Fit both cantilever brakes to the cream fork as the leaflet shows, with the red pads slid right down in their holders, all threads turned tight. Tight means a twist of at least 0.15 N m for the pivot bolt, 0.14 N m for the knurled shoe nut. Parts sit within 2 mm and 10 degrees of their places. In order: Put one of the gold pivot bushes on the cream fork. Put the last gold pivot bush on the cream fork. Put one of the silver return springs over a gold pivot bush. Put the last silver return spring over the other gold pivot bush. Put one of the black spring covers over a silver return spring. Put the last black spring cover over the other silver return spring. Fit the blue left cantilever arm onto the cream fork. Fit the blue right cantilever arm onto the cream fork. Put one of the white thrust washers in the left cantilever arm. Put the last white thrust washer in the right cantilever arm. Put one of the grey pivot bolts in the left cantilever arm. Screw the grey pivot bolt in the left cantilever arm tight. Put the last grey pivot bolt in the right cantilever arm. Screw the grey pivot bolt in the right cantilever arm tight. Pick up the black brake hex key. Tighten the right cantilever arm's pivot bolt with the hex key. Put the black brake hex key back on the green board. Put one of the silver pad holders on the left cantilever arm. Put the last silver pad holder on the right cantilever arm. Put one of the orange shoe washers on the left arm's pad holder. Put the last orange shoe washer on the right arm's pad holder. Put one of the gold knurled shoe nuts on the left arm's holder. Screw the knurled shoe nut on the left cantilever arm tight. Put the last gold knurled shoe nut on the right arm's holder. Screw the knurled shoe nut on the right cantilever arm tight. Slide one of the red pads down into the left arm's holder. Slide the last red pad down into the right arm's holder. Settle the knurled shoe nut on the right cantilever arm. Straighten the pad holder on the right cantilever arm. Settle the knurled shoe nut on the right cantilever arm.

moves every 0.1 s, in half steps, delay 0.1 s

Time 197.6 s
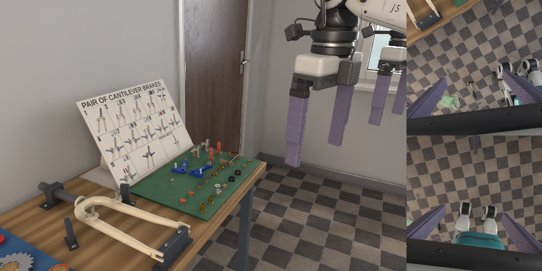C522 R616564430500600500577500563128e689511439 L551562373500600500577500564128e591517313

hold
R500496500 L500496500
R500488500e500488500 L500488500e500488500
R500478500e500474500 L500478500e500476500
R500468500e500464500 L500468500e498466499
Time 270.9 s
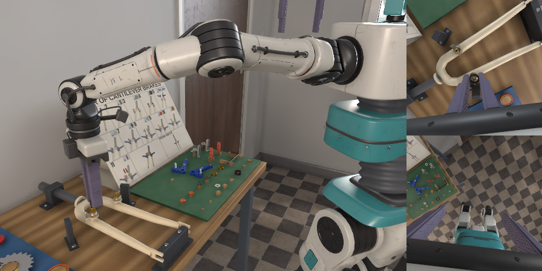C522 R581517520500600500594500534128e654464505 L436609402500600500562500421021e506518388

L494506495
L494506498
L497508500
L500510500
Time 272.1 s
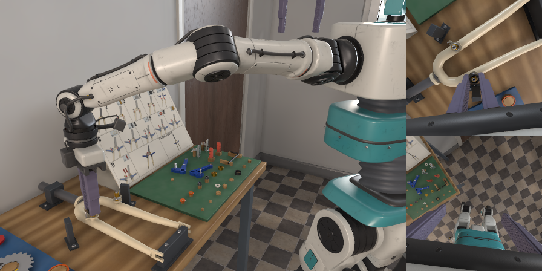C522 R581517520500600500594500534128e654464505 L434614401500600500562500421021e504521390

L500510500
L500514500
L500502500
hold
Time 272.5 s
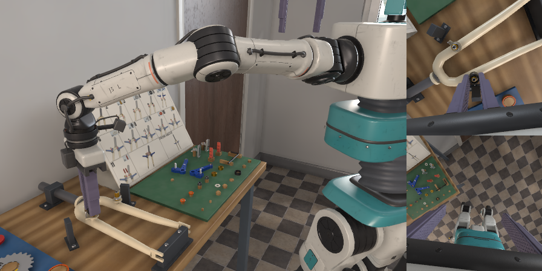C522 R582517520500600500594500534128e654464505 L434614401500600501562501422021e504521390

hold
hold
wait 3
L500502503
hold
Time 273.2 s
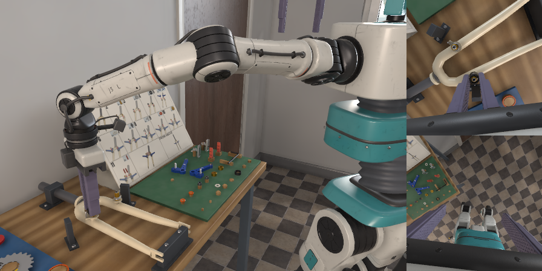C522 R581517520500600500594500534128e654464505 L434614401500600500562500422021e504521390

L499502502
hold
L498500499
L500500497
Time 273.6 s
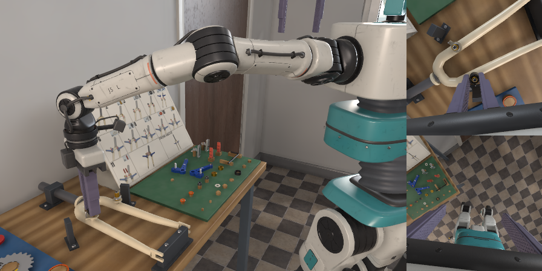C522 R581517520500600500594500534128e654464505 L434615402500600500562500421021e503521390

hold
L501500498
L503500500
hold
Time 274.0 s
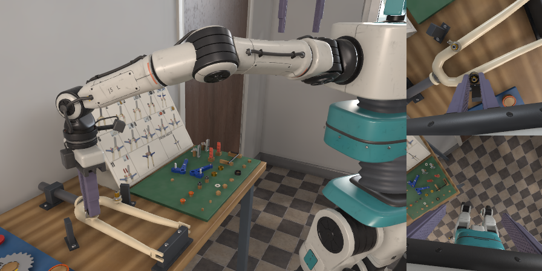C522 R581517520500600500594500534128e654464505 L434615401500600500562500421021e504521390

L502500501
hold
L499502502
L497502500
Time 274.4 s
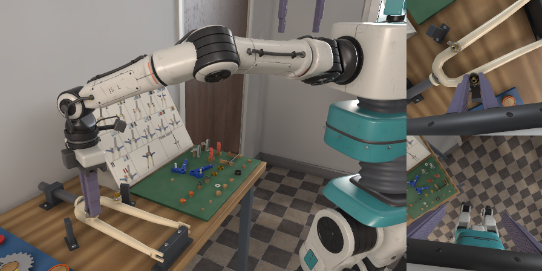C522 R581517520500600500594500534128e654464505 L435615401500600500562500421021e504520390

L498506499
L500508500
L500508500
L500508500
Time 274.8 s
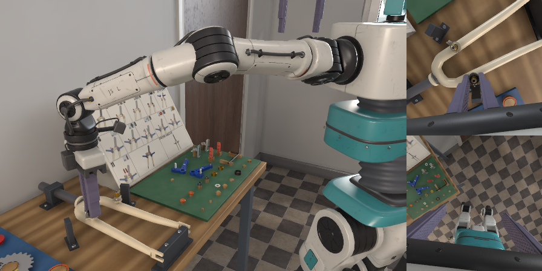C522 R581517520500600500594500534128e654464505 L434616401500600500562500421021e503521390

hold
hold
L500502500500500500511
hold
hold
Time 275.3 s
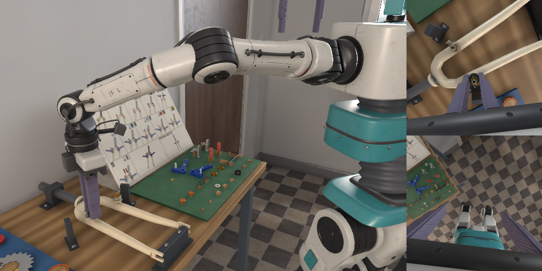C522 R581517520500600500594500534128e654464505 L434617401500600500562500422021e503521390

hold
hold
hold
L500494500
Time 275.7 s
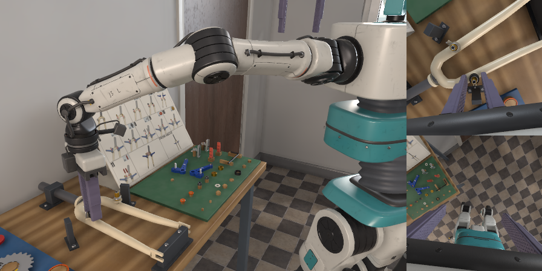C522 R581517520500600500594500534128e654464505 L434617401500600500562500421032e503521390

L500476500
L503462502
L519464514500498500500
L540474530500496500500
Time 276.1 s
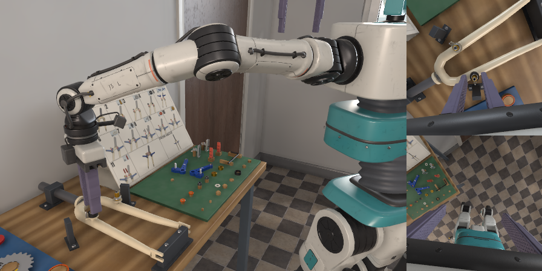C522 R581517520500600500594500534128e654464505 L436611403500600500562500422032e506518387

L566484551500492500500
L589492568500490500500
L600500576500490500500
L603504579501490498500
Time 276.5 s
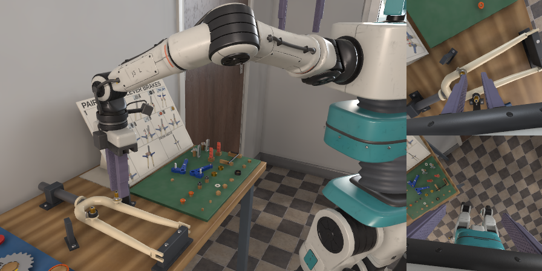C522 R581517520500600500594500534128e653464505 L454608416499600499567500426032e513510381

L604508582502490497500
L605510580500488497500
L605512580500486497500
L603514579501486498500
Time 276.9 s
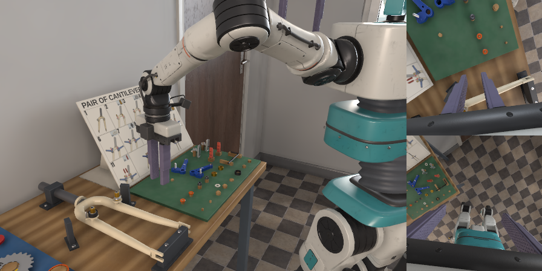C522 R581517520500600500594500534128e653464505 L474610432499600499573500432032e515506381

L602516580501488498500
L603516579501488498500e471524523
L603518579501486498500
L601520579501486498500
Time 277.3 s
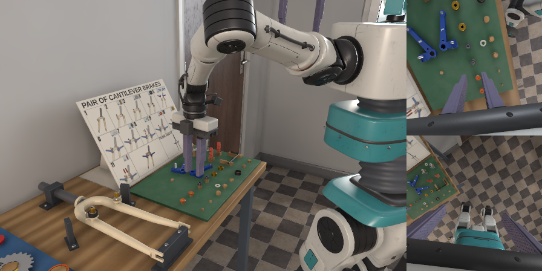C522 R581517520500600500594500534128e654464505 L497613449499600499579500439032e510507385

L600524576501488498500
L600524576501488498500
L595528573501488498500
L583530563501490498500
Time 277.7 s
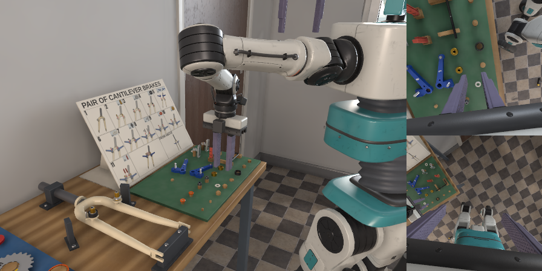C522 R581517520500600500594500534128e654464505 L522619469500600500585500447032e496525403

L558530546
L534524525500496500500
L514514511
hold
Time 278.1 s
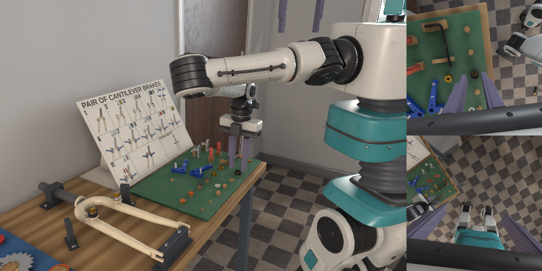C522 R581517520500600500594500534128e654464505 L531624475500600499586500450032e493535413

hold
L500510500
L502520501
L503520500
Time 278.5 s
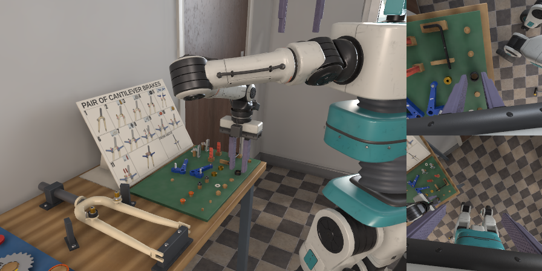C522 R581517520500600500594500534128e654464505 L531627476500600500587500450032e493537415

L500514500
hold
L500502500
hold
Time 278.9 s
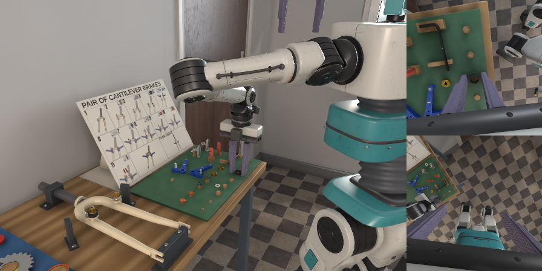C522 R581517520500600500594500534128e654464505 L531629476500600500587500450032e493538415

hold
L500500500501500498468
hold
hold
hold
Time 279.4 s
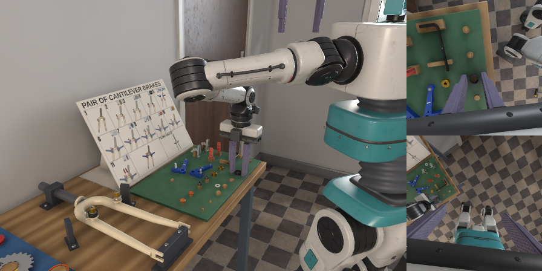C522 R581517520500600500594500534128e654464505 L531629475500600500586500450032e493537415

hold
hold
L500498500
L500488500
L497478498
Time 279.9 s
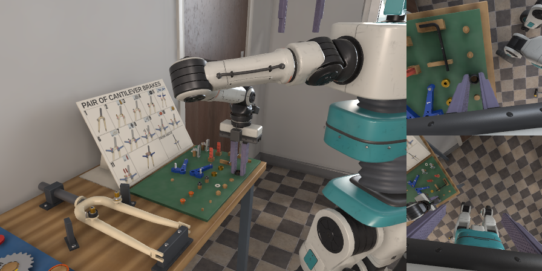C522 R581517520500600500594500534128e654464505 L531629475500600500587500450021e493537415

L479472487500496500500
L457466474500492500500
L434464459500492500500
L413464446500490500500e536426425
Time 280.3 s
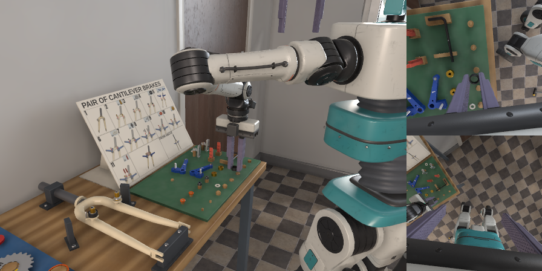C522 R581517520500600500594500534128e654464505 L524621471500600500588500453021e496526404

L402468440500488500500
L401472439500488500500
L399474438497488500500
L397476437499486502500
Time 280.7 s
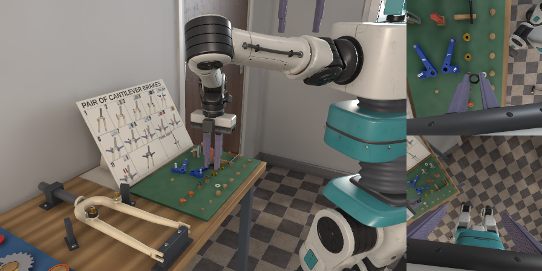C522 R581517520500600500594500534128e654464505 L505615460501600501592500460021e503514392

L397478437499486502500
L397480437499486502500e522488477
L399482438499486502500
L399484438499488502500
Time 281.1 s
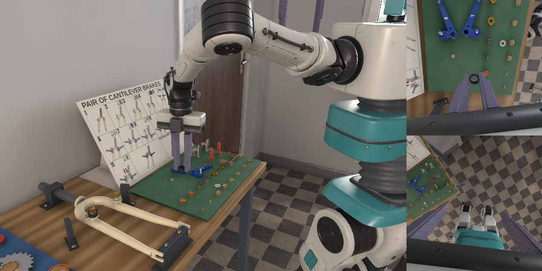C522 R581517520500600500594500534128e654464505 L483610446501600500596499470021e510508385

L397486437499488502500
L397490437499488502500
L402496440499490502500
L413502446499490502500
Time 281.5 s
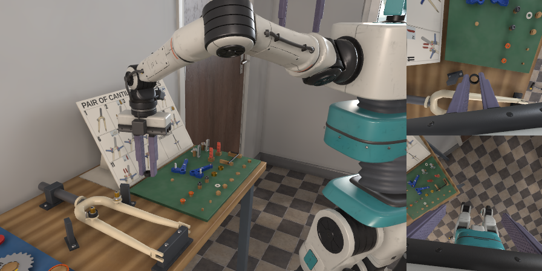C522 R581517520500600500594500534128e654465505 L460607432501600500598499480021e510509385

L435510460499492502500
L461514476499494502500
L483512490
hold
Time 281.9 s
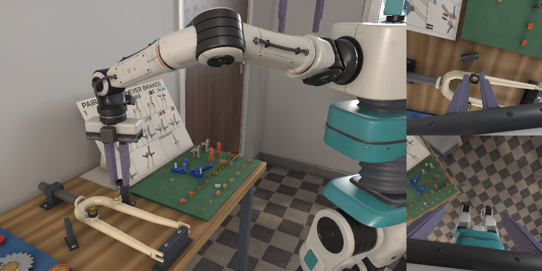C522 R581517520500600500594500534128e654465505 L446609423501600500599499486021e506514388

L500500500
hold
hold
L500502497
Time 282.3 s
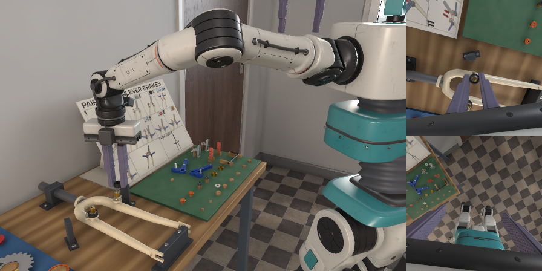C522 R581517520500600500594500534128e654465505 L445609422500600500599500486021e506514389

L499502494
L499502492
L497504490
L497504490
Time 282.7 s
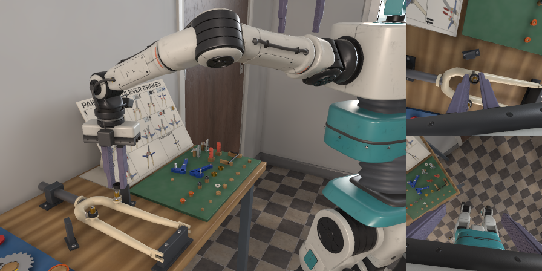C522 R581517520500600500594500534128e654465505 L444610421500600500599500486021e506514388

L499504492
L499502492
L499502492
L499506494
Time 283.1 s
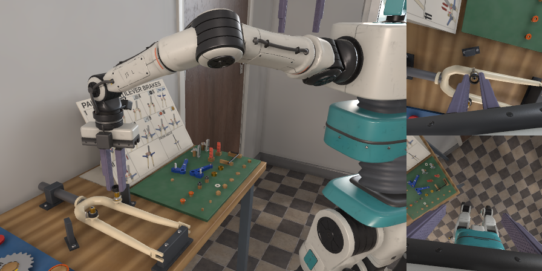C522 R581517520500600500594500534128e654465505 L444610419500600500599500486021e506514388

L500510497
L500510500
L500510503
L500510503
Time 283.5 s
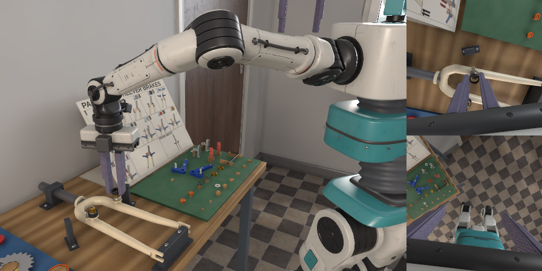C522 R581517520500600500594500534128e654465505 L444612419500600500599500486021e506514388

L500510500
L500508500
L500506500
L500504500
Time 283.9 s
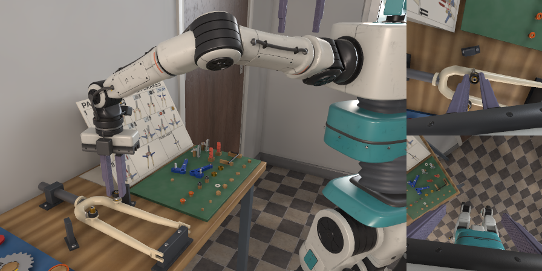C522 R581517520500600500594500534128e654465505 L444614419500600500599500486021e505515389

L500506500
L500508500
L500500500
hold
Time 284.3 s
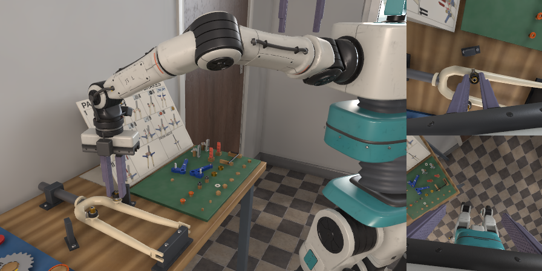C522 R582517520500600500594500534128e654464505 L444615419500600500599500486021e505515389

hold
hold
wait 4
L501502498
L503502500
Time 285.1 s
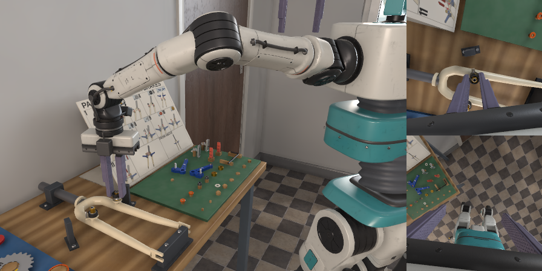C522 R581517520500600500594500534128e654465505 L444615419500600500599500486021e505515389

L502502501
hold
L498500503
L497500500
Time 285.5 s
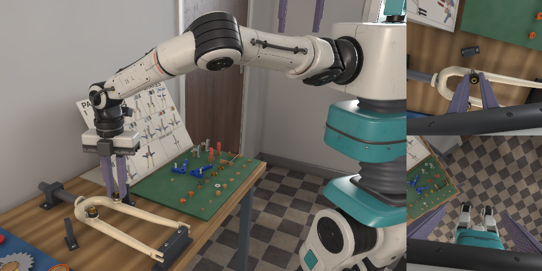C522 R581517520500600500594500534128e654465505 L444615419500600500599500486021e505515389

hold
L500500497
hold
L500500497
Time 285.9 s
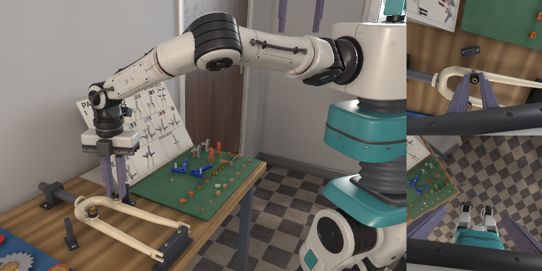C522 R581517520500600500594500534128e654465505 L444615419500600500599500486021e505515389

L501500498
hold
L499502502
L499506502
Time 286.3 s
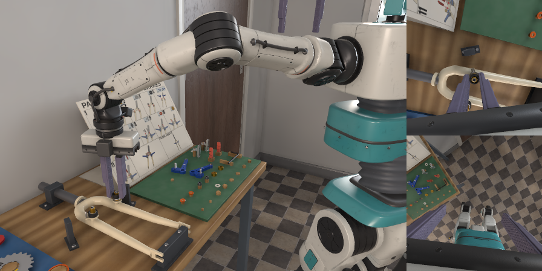C522 R581517520500600500594500534128e654465505 L444615418500600500599500486021e505515389

L502508501
L500508500
L500508500
L500506500
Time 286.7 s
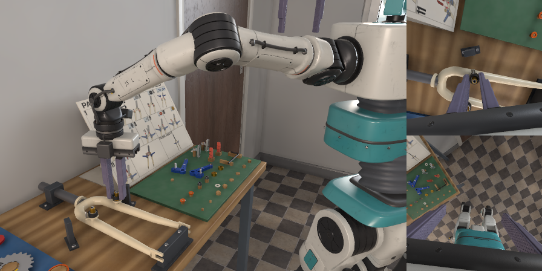C522 R581517520500600500594500534128e654465505 L444616419500600500599500486021e505516390

hold
hold
L500502500500500500510
L500502500500500500507
hold
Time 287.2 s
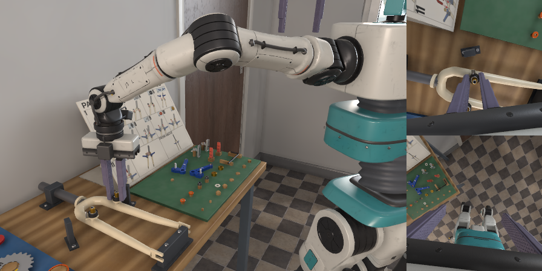C522 R581517520500600500594500534128e654465505 L444617419500600500599500486029e505516390

hold
L500492500
L500474500
L505462504500506500500
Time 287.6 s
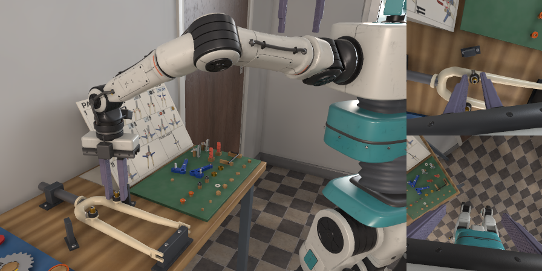C522 R581517520500600500594500534128e654465505 L444616419500600500599500486028e505516390

L515464513500518500500
L532472531500534500500
L558484556500554500500
L580494574501570498500
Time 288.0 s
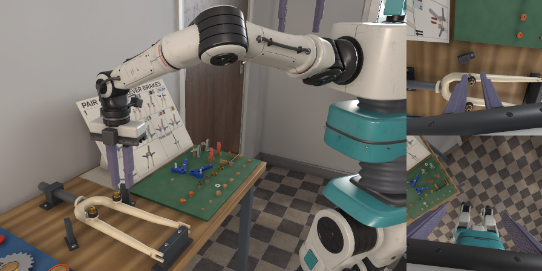C522 R581517520500600500594500534128e654465505 L452609426500600500592500461028e508511386

L588502583501582498500
L590508586500588500500
L592512588500592500500
L592514588501592498500
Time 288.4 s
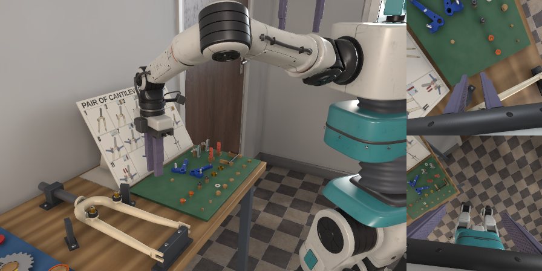C522 R581517520500600500594500534128e653465505 L472610445499600499548500412028e508511387

L592518588500592497500
L589522585501588498500
L585526580501580498500
L572528568501566498500
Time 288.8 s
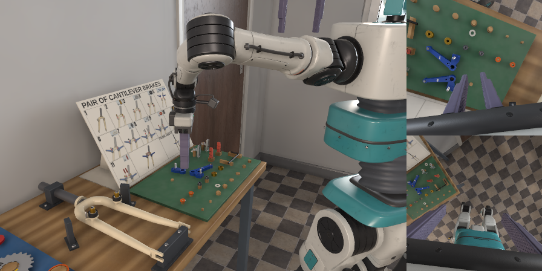C522 R581517520500600500594500534128e654465505 L489614461500600500489500401028e503515392

L548530546501550498500
L528524526501532498500
L512512511500514500500
hold
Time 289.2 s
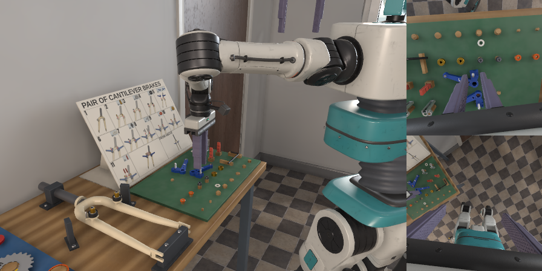C522 R581517520500600500594500534128e654465505 L499619470500600500456499410028e497523401

L500500500
hold
L500506500501500498500
L502522501
L502530501500502500500
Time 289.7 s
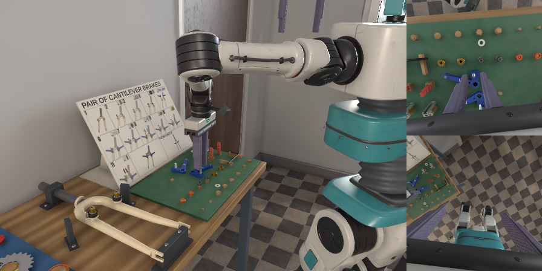C522 R581517520500600500594500534128e654465505 L499622471500600500456500410028e497524402

L500522500
L500512500
hold
hold
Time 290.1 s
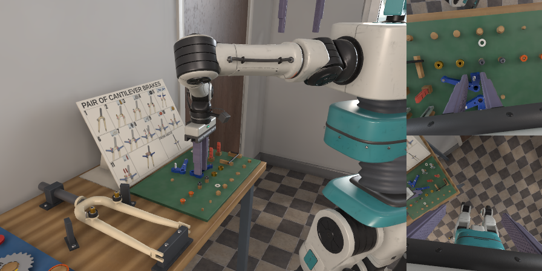C522 R581517520500600500594500534128e654465505 L499625471500600500455500411028e497525403

hold
L500500500500500500472
hold
hold
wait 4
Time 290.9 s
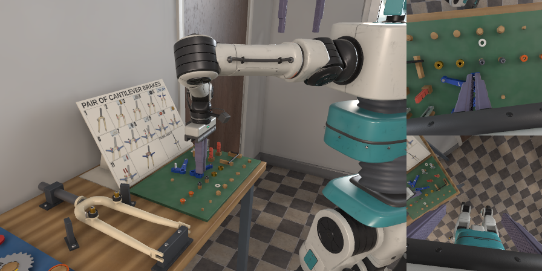C522 R581517520500600500594500534128e654465505 L499625471500600500455500411004e496525403

hold
L498494499500498500500
L492476494500492500500
L482462484500482500500
L464456468500464500500e519470464
